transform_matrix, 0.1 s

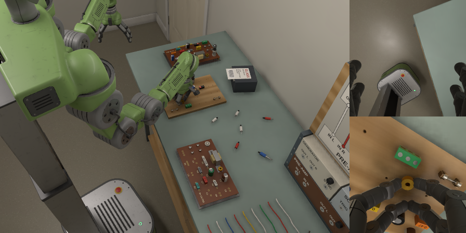R 541 42 33, -4 16 -99, -97 -25 0, 12, tips 19 -14 146, 18 14 146, -18 6 145, -18 -6 146. L 441 448 190, 0 0 -100, 80 -60 0, 126, tips 18 74 147, 18 -74 147, -18 -74 147, -18 74 147. Base. Camera -60 -759 1124, 37 52 -77, 81 -59 -1
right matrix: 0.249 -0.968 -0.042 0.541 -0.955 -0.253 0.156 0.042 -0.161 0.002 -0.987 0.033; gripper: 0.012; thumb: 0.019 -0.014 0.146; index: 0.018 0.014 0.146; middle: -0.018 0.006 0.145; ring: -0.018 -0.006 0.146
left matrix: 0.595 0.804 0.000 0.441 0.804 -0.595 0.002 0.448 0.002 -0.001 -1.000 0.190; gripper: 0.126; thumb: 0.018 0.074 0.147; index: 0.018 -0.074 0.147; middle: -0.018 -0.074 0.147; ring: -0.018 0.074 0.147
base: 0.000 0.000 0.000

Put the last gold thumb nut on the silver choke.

right matrix: 0.249 -0.968 -0.042 0.541 -0.955 -0.253 0.155 0.042 -0.161 0.002 -0.987 0.033; gripper: 0.000; thumb: 0.019 -0.005 0.143; index: 0.018 0.001 0.141; middle: -0.018 -0.005 0.141; ring: -0.018 0.004 0.141
left matrix: 0.595 0.804 0.000 0.441 0.804 -0.595 0.003 0.448 0.003 -0.001 -1.000 0.190
